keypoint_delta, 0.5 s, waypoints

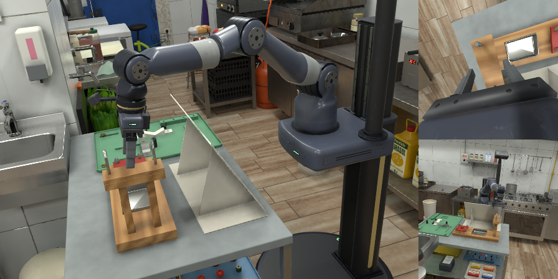R -237 444 861, -20 98 -6, -28 0 96, 66. Base. Camera 1556, -4 43 90, 100 8 0

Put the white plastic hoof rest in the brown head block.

R500494501 B500500500
